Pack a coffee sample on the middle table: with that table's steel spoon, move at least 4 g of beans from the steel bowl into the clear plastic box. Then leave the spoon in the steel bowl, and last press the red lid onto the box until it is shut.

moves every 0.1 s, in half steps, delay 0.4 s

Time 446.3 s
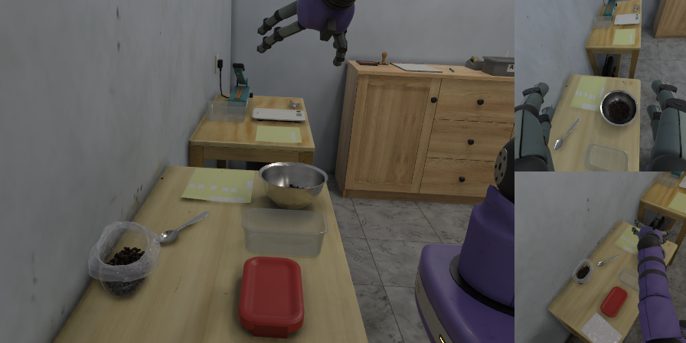C522 R521520458476559578597514519126t518426647i518574647m482574647r482426647e576468338

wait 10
R494506502496500504500t500506500i500494500m500494500r500506500
R486514502488498508500t500512500i500489500m500489500r500511500
R476528506480496516500i500489500m500489500r500511500
R464540509472494523500t500509499i500489499m500489499r500511499
R450552513465494529500t500506500i500489500m500489500r500511500
R442562517461494533500t500506500i500489500m500489500r500511500
R438568515461494533500t500506500i500488500m500488500r500512500
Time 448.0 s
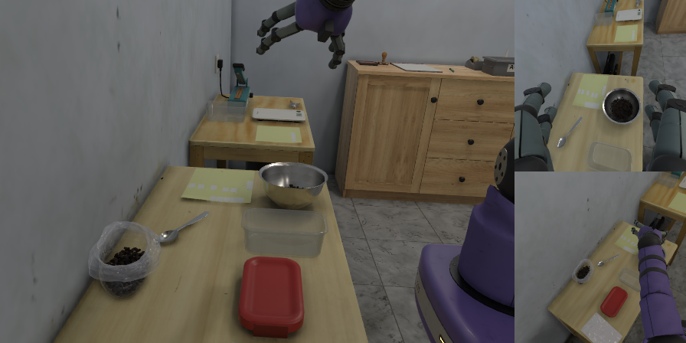C522 R519521458474561575597518519120t518432647i518568647m482568647r482432647e577466341

R438572515465494533500t500507500i500489499m500489499r500511499
R440570513469498531500t500507500i500489494m500489494r500511494
R442572509471500527500t500508500i500488489m500488489r500512489
R442580499476502522500t500508499i500487485m500487485r500513485
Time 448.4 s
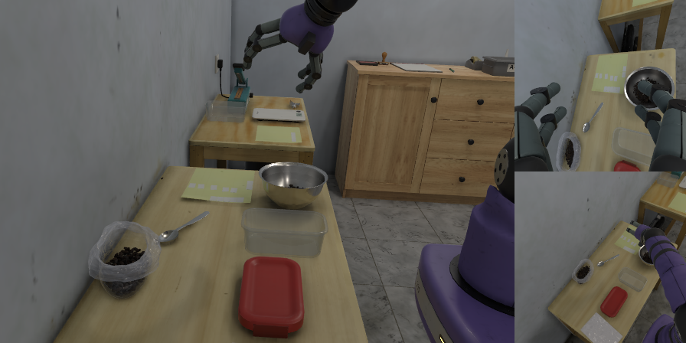C522 R507535460455572554588545514094t518443647i518553647m482553647r482447647e585456372

R448586495478506516500t500509495i500489489m500489489r500511489
R454590491480508508500t500509492i500490494m500490494r500510494
R460592491480512502500t500510488i500490498m500490498r500510498
R464590489480514492500t500512488i500494499m500494499r500506499
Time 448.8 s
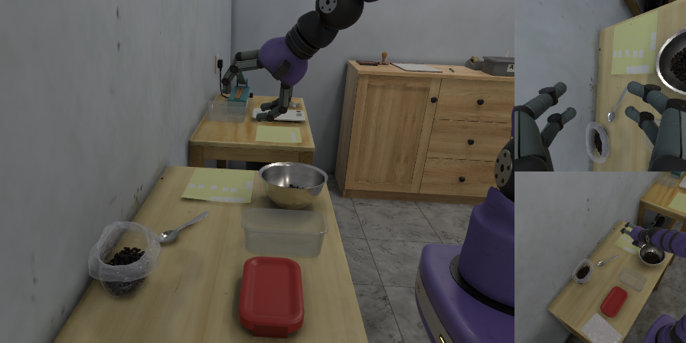C522 R495548462441571538577563503073t518451647i518540642m482540642r482460642e589457399

R470586491482516482500t500510492i500495500m500495500r500506500
R472582491482514476500t500508496i500497500m500497500
R476572494482514474500t500506499e397534468
R480564498482514474500t500505500r500501500e397540460
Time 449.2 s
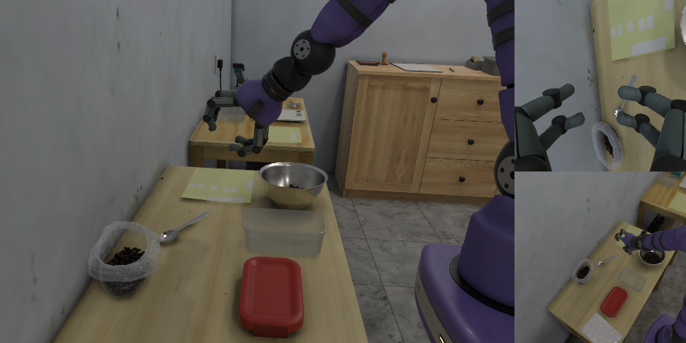C522 R484569460438573530573567487048t518463639i518526631m482526631r482474631e576464415

R480562500481512472500
R482562504481512470500t500504499i500496498m500496498r500504498
R486548506486510476500t500501500i500499500m500499500r500500499
R492528502492506484500t500501499i500498499m500498499r500502499
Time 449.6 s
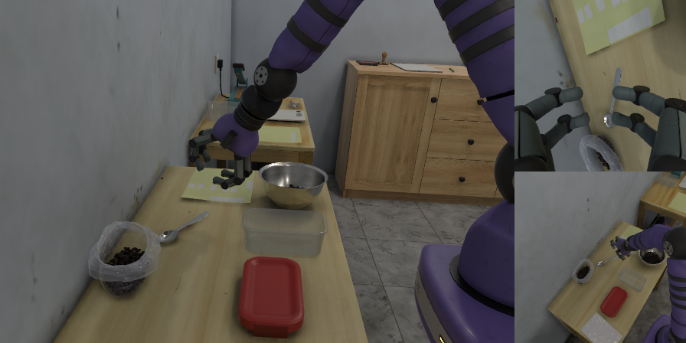C522 R478589458457587524581549468030t518475631i518521631m482521631r482479631e548474411

R500512502496502492500t500501500i500501501m500501501r500498501
R500504500498500498500r500499501
hold
Ri500501500m500501500
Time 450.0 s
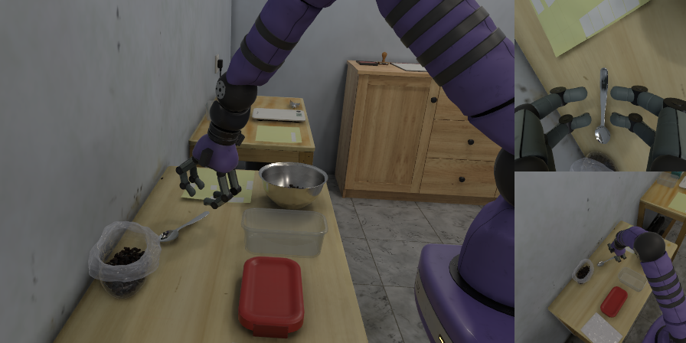C522 R475601458475596516585529457025t518479630i518519630m482519630r482481630e535483408

R500500500
R498504502496500496500
R496510504492500490500
R492522506488500482500
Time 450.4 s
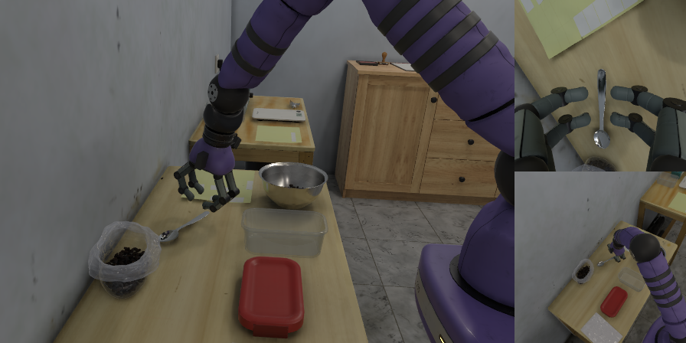C522 R475602459479597514586526456024t518479630i518520631m482520631r482480631e533485408

R490530508484500476500
R492532508484500476500
R496530506488500482500
R496526502494500490500
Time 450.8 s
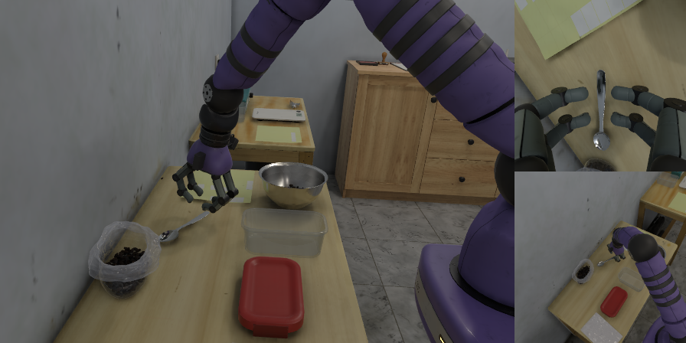C522 R474605459486599509588516455025t518480630i518520630m482520630r482480631e529490409

R498522500
R500514500
R500508500
R500504500
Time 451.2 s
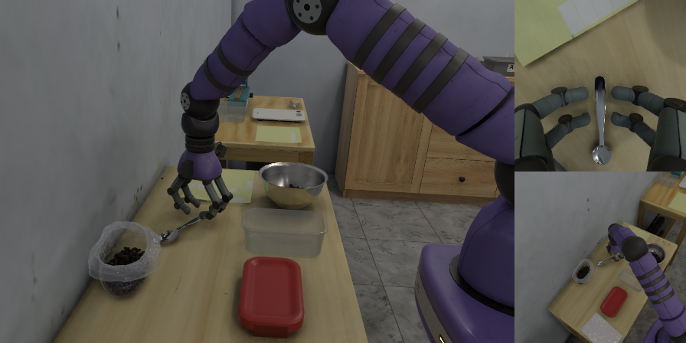C522 R473612460500600500589500454025t518480630i518520630m482520630r482480631e522501412

hold
hold
Rt500505500i500495500m500495500r500505500
hold
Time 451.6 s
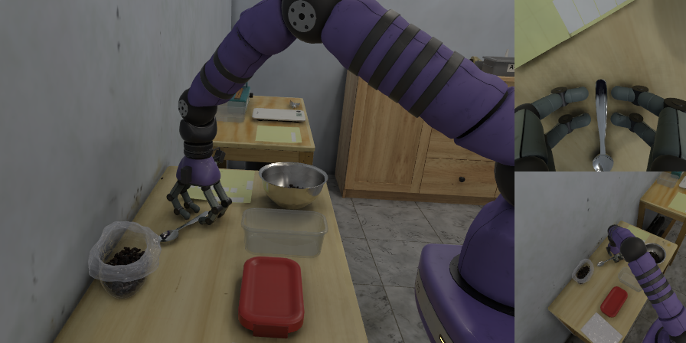C522 R473614460500600500589500454025t518480630i518520630m482520630r482480630e521502413

hold
R500500498t500503500i500495500m500495500r500505500
Ri500495500r500504500
R502500500t500503500m500496500r500504500
Rt500503500i500495500m500496500r500504500
Rt500504500i500495500m500496500r500500501
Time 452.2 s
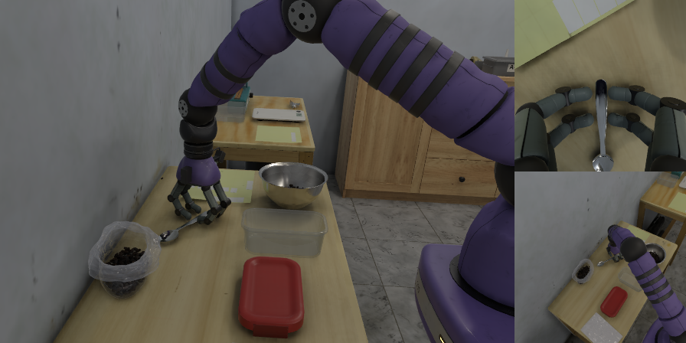C522 R473614460500600500589500454016t518484630i518516630m482516630r482484630e521502413

Rt500499500i500499500m500499500
R500502500t500502498i500495497m500496497r500505497
Rt500505496i500491494m500491495r500510494
Rt500506496i500491494
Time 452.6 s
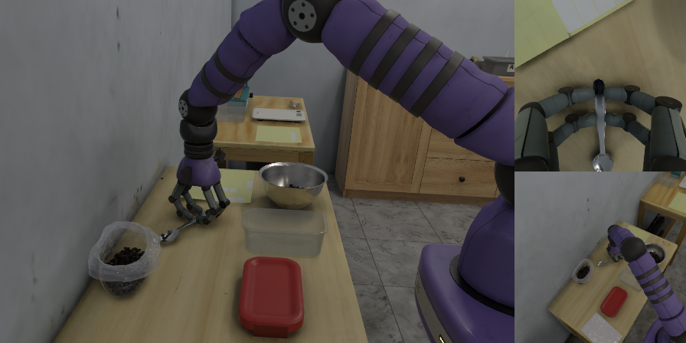C522 R473614460500600500589500454009t518487630i518512630m482513630r482488630e521502413

R500500500m500492496
Rr500509496
hold
hold
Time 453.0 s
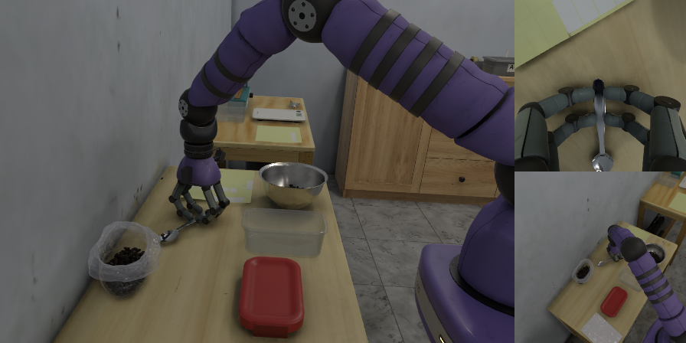C522 R473613460500600500589500454009t518487630i518511631m482511630r482488630e521502413

R500496500
R500490500
R500478500t500506496i500490494
R502464500500496502500t500507496i500489493m500491495r500510495
R504452502498486504500i500488493m500490495r500511494
R506446502498476506500
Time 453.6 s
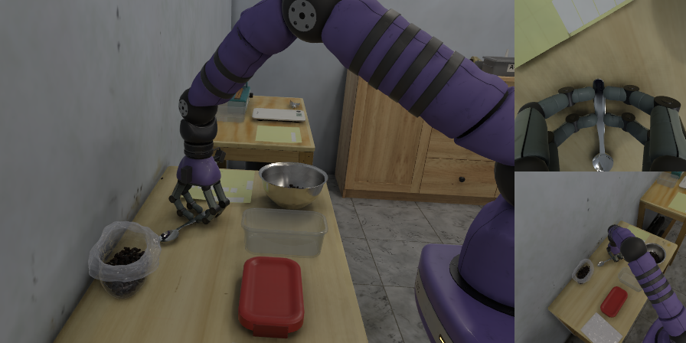C522 R473613460500600500589500454009t518487630i518511631m482511630r482488630e522502413

R508448502496466510500
R508452502496456514500
R510460504498450514500
R510464504498448516500
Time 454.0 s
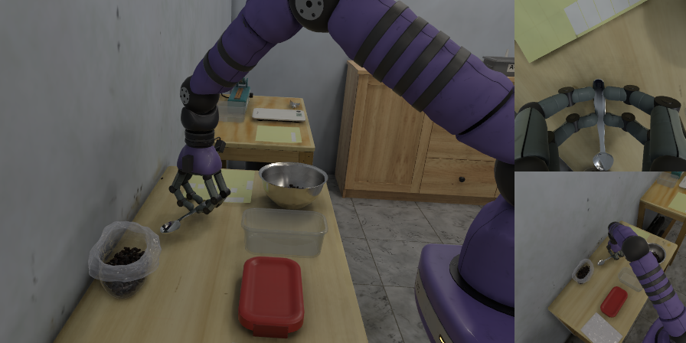C522 R474606460499600500591501458009t518487630i518512631m482511630r482489630e524497412

R512466504498448516500
R514466506500448518500
R514466504502448518500
R516466506504450518500
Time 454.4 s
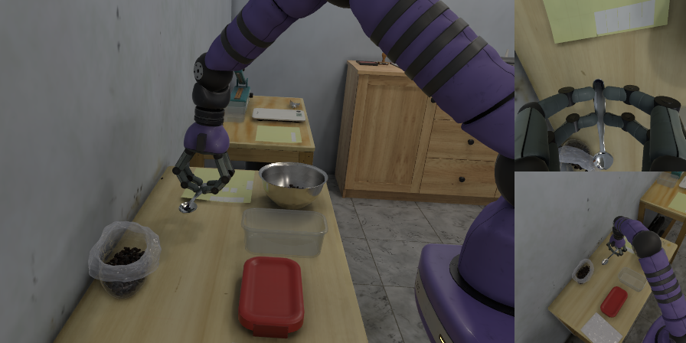C522 R475596461490599496599509489009t518487630i518511631m482511630r482489630e533489416

R516468506506450520500
R518468506506448522500
R520470506508450520500e554484527
R520470506508450520500e552486525
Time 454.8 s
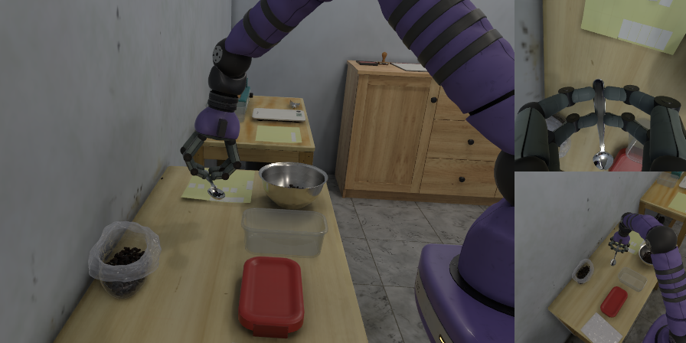C522 R477588462480598490594522528009t518487630i518511631m482511630r482489630e543483421

R520470508510450522500
R520472508512452524500
R524474508512452524500
R526474508514452524500
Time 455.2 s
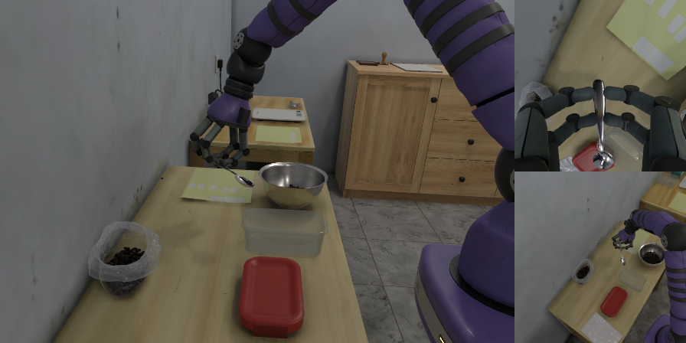C522 R481581463470594485572532562009t518487630i518511631m482511630r482489630e554479426

R524476508516454524500
R526476508516454524500
R528478511518454526500
R528480511517456528500
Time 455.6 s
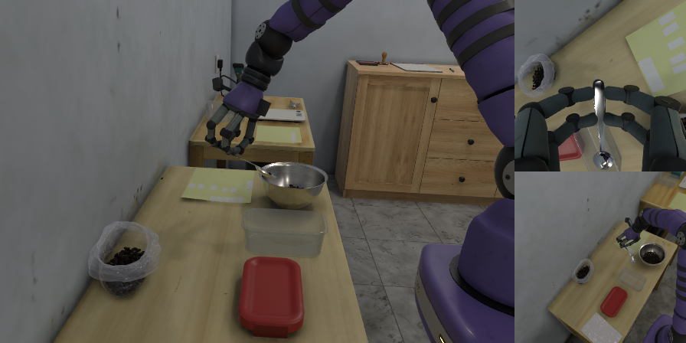C522 R485575464461590480537536586009t518487630i518511631m482511630r482489630e564476430

R528484509519456528500
R530488511522458526500
R526494508520462524500e548512525
R522500506516468522500
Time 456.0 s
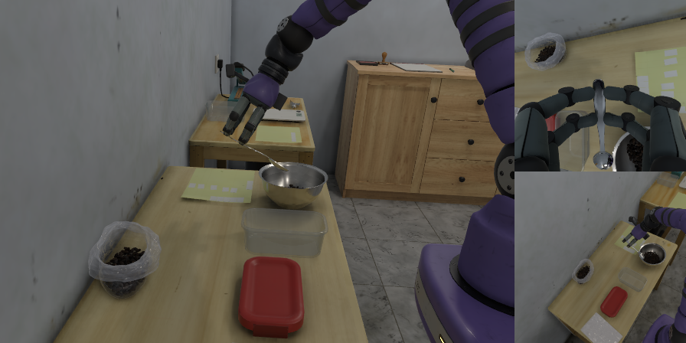C522 R491570466452584475499528596009t518487630i518511631m482511630r482489630e575475434

R516502506512478516500
R510500504508486510500
R504500502
hold
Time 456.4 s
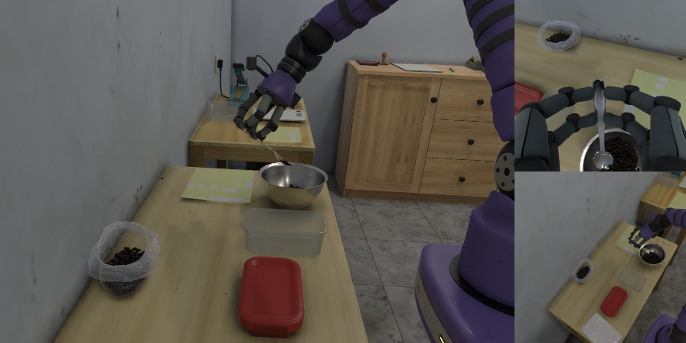C522 R497567468444577471465509593009t518487630i518511631m482511630r482489630e585476438

hold
R502506500498500504500
R506514502494500510500
R512524504490500518500
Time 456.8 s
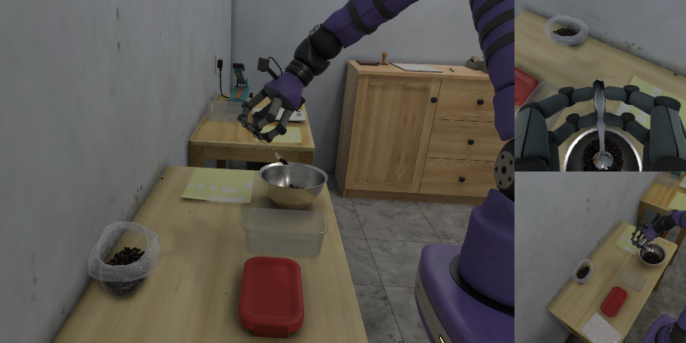C522 R499567469440574469453500589009t518487630i518511631m482511630r482489630e590478441

R516532504488500526500
R514536504487500528500
R512538504490500524500
R508540502492500514500
